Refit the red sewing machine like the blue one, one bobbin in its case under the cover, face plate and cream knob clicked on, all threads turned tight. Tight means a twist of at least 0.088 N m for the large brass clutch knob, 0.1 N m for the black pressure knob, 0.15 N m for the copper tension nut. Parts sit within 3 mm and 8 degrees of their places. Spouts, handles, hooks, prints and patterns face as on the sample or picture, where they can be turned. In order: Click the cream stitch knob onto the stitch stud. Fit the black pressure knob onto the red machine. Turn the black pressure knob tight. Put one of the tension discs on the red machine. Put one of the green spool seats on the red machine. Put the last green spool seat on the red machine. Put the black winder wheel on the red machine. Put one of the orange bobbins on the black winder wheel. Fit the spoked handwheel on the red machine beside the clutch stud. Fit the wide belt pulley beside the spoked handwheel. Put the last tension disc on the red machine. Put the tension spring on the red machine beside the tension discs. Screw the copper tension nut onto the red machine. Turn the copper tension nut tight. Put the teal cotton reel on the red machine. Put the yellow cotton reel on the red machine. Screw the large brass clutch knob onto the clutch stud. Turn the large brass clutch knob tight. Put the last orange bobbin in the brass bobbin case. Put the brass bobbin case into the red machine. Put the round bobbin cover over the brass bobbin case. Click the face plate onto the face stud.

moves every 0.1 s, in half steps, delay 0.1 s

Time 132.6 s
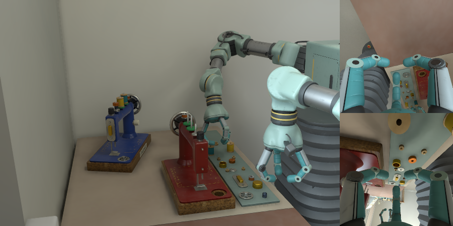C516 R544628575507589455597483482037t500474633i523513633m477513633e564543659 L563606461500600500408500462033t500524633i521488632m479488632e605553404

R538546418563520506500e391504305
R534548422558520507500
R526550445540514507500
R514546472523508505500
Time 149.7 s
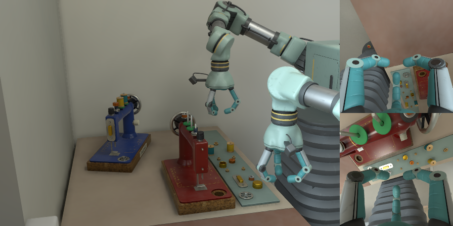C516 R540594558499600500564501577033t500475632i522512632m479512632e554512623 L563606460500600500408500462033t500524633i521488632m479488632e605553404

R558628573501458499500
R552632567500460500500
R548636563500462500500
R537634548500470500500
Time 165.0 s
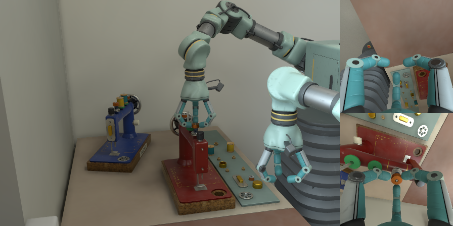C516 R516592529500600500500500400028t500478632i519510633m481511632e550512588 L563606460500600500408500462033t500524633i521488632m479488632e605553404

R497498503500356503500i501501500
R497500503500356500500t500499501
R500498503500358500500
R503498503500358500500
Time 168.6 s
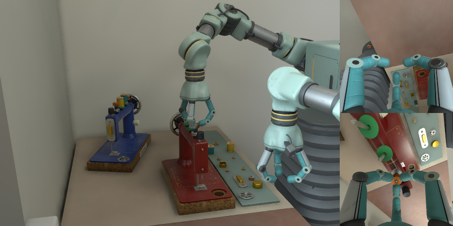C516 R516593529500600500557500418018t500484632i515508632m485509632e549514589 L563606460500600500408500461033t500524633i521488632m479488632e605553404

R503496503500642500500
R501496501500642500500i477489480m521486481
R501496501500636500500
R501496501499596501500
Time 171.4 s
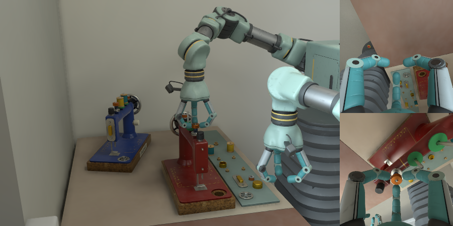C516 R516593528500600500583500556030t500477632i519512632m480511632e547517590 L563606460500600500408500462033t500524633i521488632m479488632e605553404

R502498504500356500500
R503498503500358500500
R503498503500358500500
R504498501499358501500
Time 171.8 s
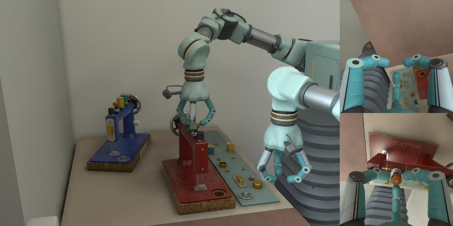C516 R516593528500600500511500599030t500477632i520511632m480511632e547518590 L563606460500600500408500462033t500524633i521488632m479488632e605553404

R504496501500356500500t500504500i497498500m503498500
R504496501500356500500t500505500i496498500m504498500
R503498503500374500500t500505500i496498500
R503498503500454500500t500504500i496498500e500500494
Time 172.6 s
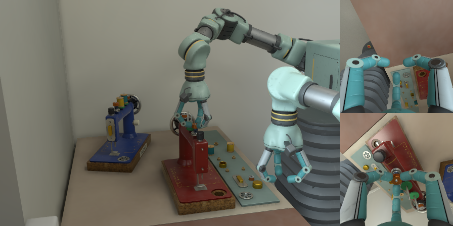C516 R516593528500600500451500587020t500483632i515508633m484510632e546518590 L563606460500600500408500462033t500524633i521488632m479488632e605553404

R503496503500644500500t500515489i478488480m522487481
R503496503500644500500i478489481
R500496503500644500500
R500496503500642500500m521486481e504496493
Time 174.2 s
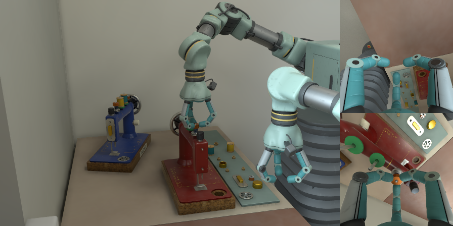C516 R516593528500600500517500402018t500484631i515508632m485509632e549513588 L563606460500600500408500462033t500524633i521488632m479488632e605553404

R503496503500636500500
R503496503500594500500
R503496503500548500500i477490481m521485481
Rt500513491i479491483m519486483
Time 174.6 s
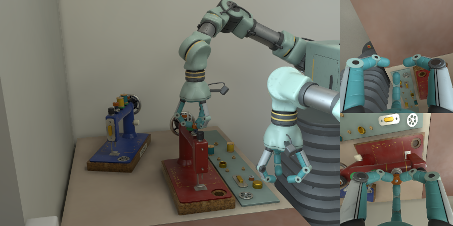C516 R516593528500600500448500415018t500484631i515508632m485509632e550512587 L563606460500600500408500462033t500524633i521488632m479488632e605553404

Rt500510494i483494488m514488488
Rm515488488
Rt500507495i487495491m512491491
R502498504499498501500t500503498i496498497m505497497
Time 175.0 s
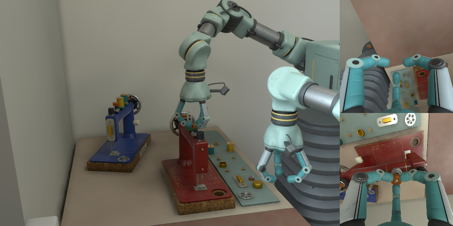C516 R516593528500600501446500416018t500484632i514509632m484509632e550511586 L563606460500600500408500462033t500524633i521488632m479488632e605553404

R502500504t500499500i501500500m500501500
R502500504499496501500t500498500i502501500m498502500
R502500504500488500500t500496500i503501500m497502500
R502498504500450500500t500496500i503501500m497502500
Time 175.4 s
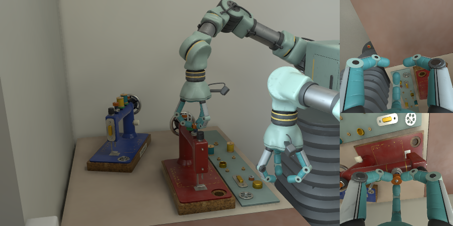C516 R516593528499600500446500416021t500483632i516509632m483510632e550511587 L563606460500600500408500462033t500524633i521488632m479488632e605553404

R500496503500406500500m498501500
R501496501500372500500t500498500i502501500
R501496501500360500500
R503496503500358500500t500499501
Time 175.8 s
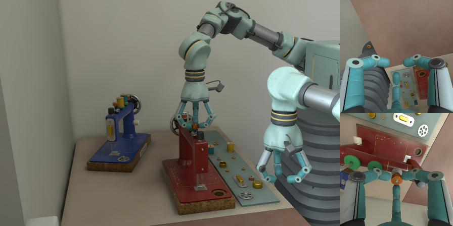C516 R516593529500600500500500400028t500479632i519511632m481511632e549513588 L563606460500600500408500462033t500524633i521488632m479488632e604553404

R496498504500356500500t500498501
R499500504501356499500
R500498503500356500500m499500500
R504496501500358500500
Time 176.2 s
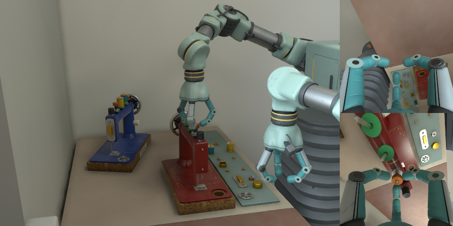C516 R515593529500600500576500435029t500477632i520511632m481511632e548515589 L562606460500600500408500462033t500524633i521488632m479488632e604553404

R506496500500358500500
R503498500500358500500
R501498501499356501500
R501498501500358500500
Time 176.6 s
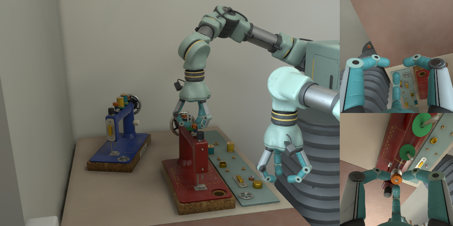C516 R516593528500600500599500516030t500477632i520511632m480511632e547516589 L563606460500600500408500462033t500524633i521488632m479488632e605553404

R503498503500358500500
R504496501500358500500
R502498504499356501500
R503498503500356500500
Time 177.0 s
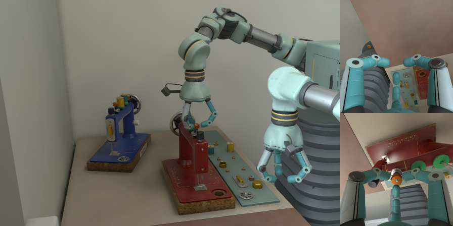C516 R516593528500600500552500586029t500477632i519511632m480511632e547518590 L563606460500600500408500462033t500524633i521488632m479488632e605553404

R503498503500358500500
R504498501500358500500
R504498501500358500500t500504500i497498500m503498500
R503498503500358500500t500505500i496498500m504498500
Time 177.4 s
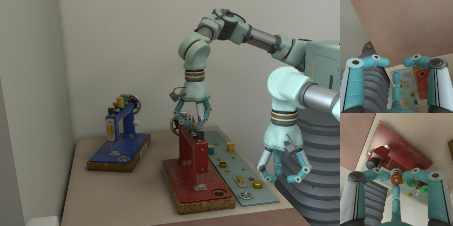C516 R516593528500600500468500595029t500477632i519511632m480511632e546518590 L563606460500600500408500462033t500524633i521488632m479488632e605553404

R503498503500372500500m504498500
R503496503500450500500t500504500i496498500m504498500
R503496503500538500500i499499500m500501500
R501498501500606500500t500499500i500499500m501500499e502496491
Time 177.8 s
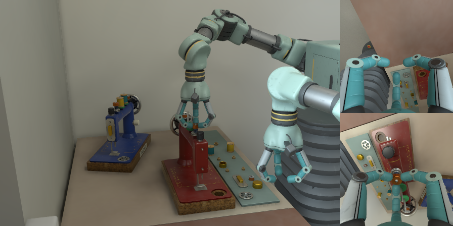C516 R516593528500600500421500561021t500483632i516509633m483509633e546519591 L563606460500600500408500462033t500524633i521488632m479488632e605553404

R501498501499628501500t500505496i491495493m510494493
R500498503499632501500t500512491i482491486m518488486
R500496503499632501500t500516488i477488481m522486480
R500496503500630500500t500515489i478489482m521486481
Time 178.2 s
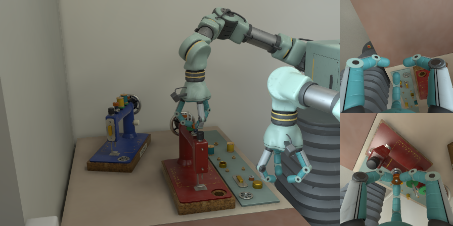C516 R516593528500600500474500597018t500484631i515508631m485509632e547518590 L563606460500600500408500462033t500524633i521488632m479488632e605553404

R500496503500630500500
R500496503500630500500m521486482
R500496503500632500500
R500496503500632500500
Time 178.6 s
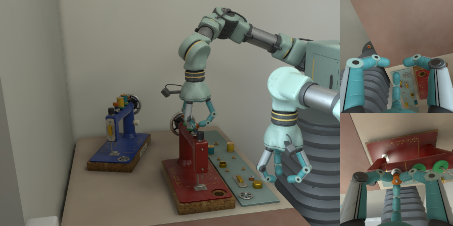C516 R516593528500600500559500581018t500484631i515508631m485509632e547517590 L563606460500600500408500462033t500524633i521488632m479488632e605553404

R502496504499632501500
R502496504499632501500
R502496504499632501500e504494493
R502496504499632499500
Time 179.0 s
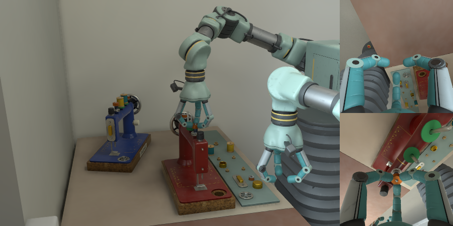C516 R516593528499600500599501514018t500484632i516507632m486510632e547517590 L563606460500600500408500461033t500524633i521488632m479488632e605553404

R502496504499632499500i476491481m518484481
R502496504499632499500
R502496504500632500500i473496481m516480481
R504496504500634500500
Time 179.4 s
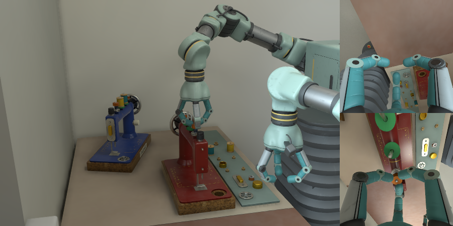C516 R516593528500600500580500440018t500484631i518502631m489514632e548515589 L563606460500600500408500462033t500524633i521488632m479488632e605553404

R504496504500626500500i472499481m514477481
R503496503499590501500
Ri472503481m512472480
Ri473506482m511470480
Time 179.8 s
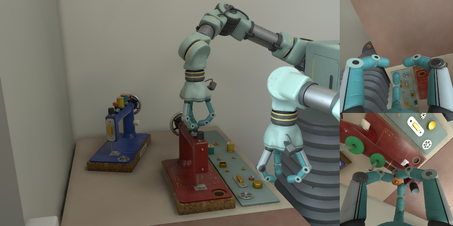C516 R516593529500600500528500404018t500485631i516498631m492518631e549514589 L563606460500600500408500462033t500524633i521488632m479488632e605553404

R500496500500504500500
Ri474509482m510468479
hold
R501498501500500500500t501514489i473510482m509467478
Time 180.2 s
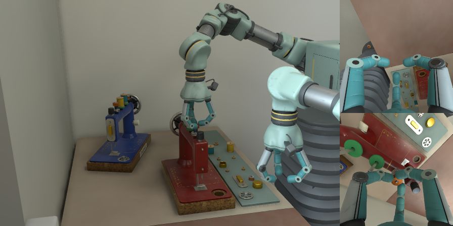C516 R516593529500600500522500403018t500485631i515498631m492518631e549514589 L563606460500600500408500462033t500524633i521488632m479488632e605553404

Rt501514489i473511482
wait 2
R500496500500490500500t501512491i476507483m511471480
R500496500500482500500t500505497i489502494m506486493
Rt500499500i501500500m500501500
R500492500t500498500i502501500m499501500
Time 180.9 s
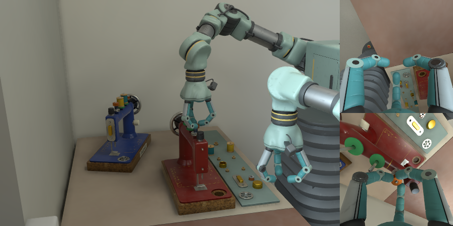C516 R516593529500600500528500404018t500484631i515498631m491517631e549514589 L563606460500600500408500462033t500524633i521488632m479488632e605553404

R500478506500496500500t500497500i503502500m497502500
R506460517500490500500t500500499i500501500m499500500
R519450556500474500500t500497500i503503500m497501500
R532450598500454500500t500491501i508510501m490500501
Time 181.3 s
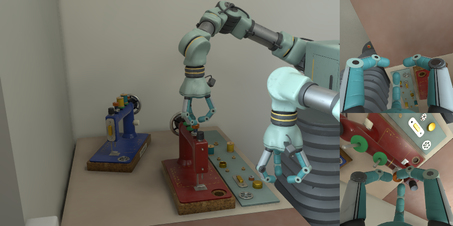C516 R516589530500600500533500405022t500482630i518499631m490519631e549513590 L562606460500600500408500462033t500524633i521488632m479488632e605553404

R540456634500438500500i507512501m488498501
R545468650500430500500i504511501m490497501
R545498652501430499500t500497501m494496500
R544530647503430500500i500503501m497497500
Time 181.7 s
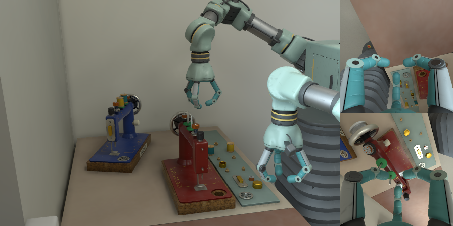C516 R523582552499600499564500424037t500473632i524511632m478516632e554506610 L563606461500600500408500462033t500524633i521488632m479488632e604553404

R541566636503434500500i500502500
R538588624503440500500
R534608613501446499500i500501500
R533616606500450500500e510584593
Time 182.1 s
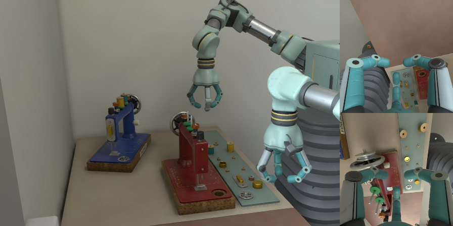C516 R530594576499600500589500454039t500472632i524513632m476514632e559510633 L563606460500600500408500461033t500524633i521488632m479488632e605553404

R531624599500452500500e508604592
R528628591500456500500e509620587
R521632571500466500500e504616564
R515628549500476500500e497608538
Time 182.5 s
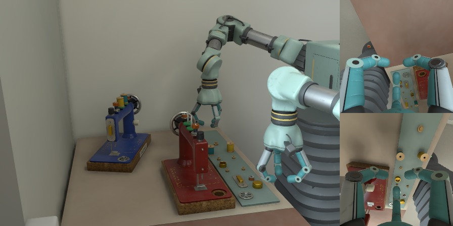C516 R535616593500600500598500482039t500472632i524514632m476514632e562527650 L563606461500600500408500461033t500524633i521488632m479488632e605553404

R510606525e492588517
R505574510501494501500e490566505
R501538501e493536499
hold
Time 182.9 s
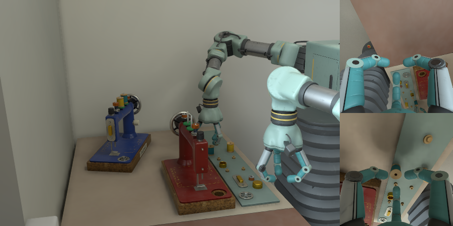C516 R536633598500600500599500490039t500472632i524514632m476514632e561543656 L563606461500600500408500462033t500524633i521488632m479488632e605553404

hold
hold
R503498500
R503500500
R503514500
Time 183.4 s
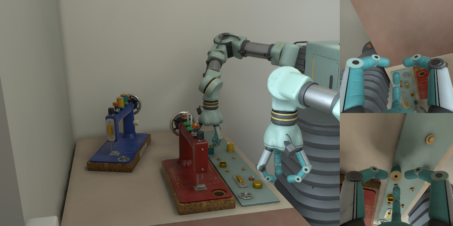C516 R536635597500600500599500490039t500472632i524514632m476514632e561545656 L563606461500600500408500462033t500524633i521488632m479488632e605553404

R503528500
R503538500
R503534500t500504500i497498500m503498500
R503520500t500505500i496498500m504497500
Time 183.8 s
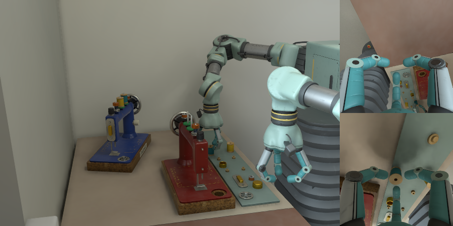C516 R537639597500600500599500490039t500472632i524514632m476514632e560548655 L563606461500600500408500462033t500524633i521488632m479488632e605553404

R503508500t500505500i496498500
Rt500503500i496498500m504498500
Rt500503500i496498500m504498500
R501498501t500503500i496497500m504498500
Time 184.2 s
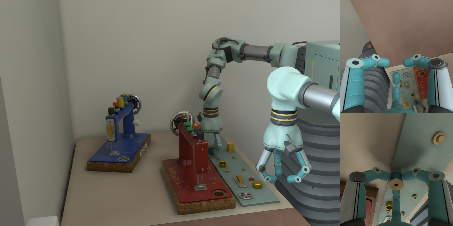C516 R537643597500600500599500490029t500478632i520512632m480511632e560549655 L563606461500600500408500462033t500524633i521488632m479488632e605553404

R501496501t500499500i499500500m501500500
R501488501t500501498i496498497m504498497
R504474498t500505496i492495494m508495494
R514450488t500507496i489494493m511494493
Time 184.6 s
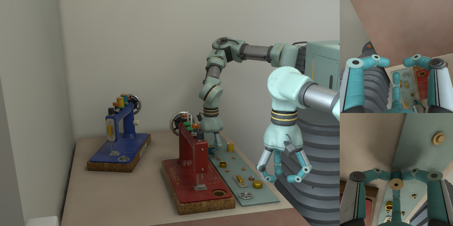C516 R537642597500600500599500490027t500478633i518510633m482511633e560549655 L563606461500600500408500462033t500524633i521488632m479488632e605553404

R527428476500498500500i490495494m509494494
R546406458m509495495e498442487
R559390445500496500500
R552378431500496500500
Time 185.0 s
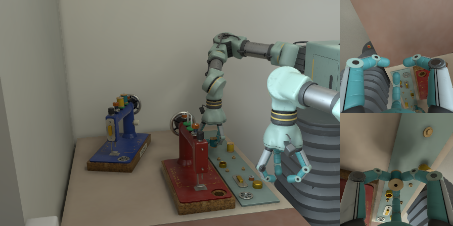C516 R539634595500600500600500490024t500479631i517509631m483509631e560543655 L563606461500600500408500462033t500524633i521488632m479488632e605553404

R532374426501494499500
R495378420
R461384418500496497500
R429394421499496499500
